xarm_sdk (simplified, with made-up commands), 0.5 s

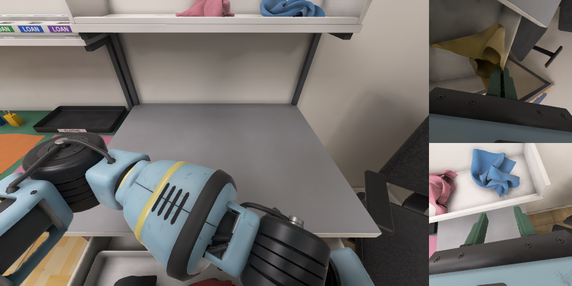R 690 -230 574, 71 0 -71, 0 -100 0, 50. L 293 -200 156, 0 -63 -77, 6 -77 63, 4. Base. Head 0 42. Camera 242 0 522, 74 0 -67, 0 -100 0
right.set_servo_cartesian([689.7, -230.4, 574.1, -179.8, -45.1, -0.3])
right.set_gripper_position(387)
left.set_servo_cartesian([293.1, -200.2, 156.2, 140.7, 2.0, 2.8])
left.set_gripper_position(28)
base.move(0.0, 0.0, 0.0)
head.move(0.1, 42.0)

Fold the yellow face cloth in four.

left.set_servo_cartesian([292.6, -202.8, 132.6, 144.8, 2.2, 2.6])
left.set_gripper_position(51)
base.move(-0.1, 0.0, 0.0)
